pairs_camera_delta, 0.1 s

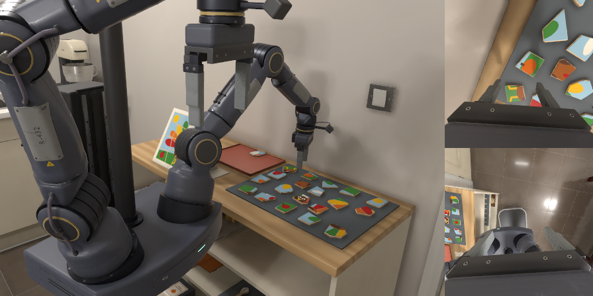R -3 -59 542, -2 94 35, -55 28 -79, 110. L 308 53 1396, -2 94 35, -42 31 -85, 75. Base. Camera 587, 2 -94 -35

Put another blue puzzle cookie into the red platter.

R: position x=+0 y=+0 z=+0 rotation rx=+0.1 ry=+0.0 rz=-0.1 | L: position x=+40 y=+16 z=-40 rotation rx=-0.1 ry=+4.2 rz=+1.7 | base forward=+0 left=+0 turn_left=+0.0
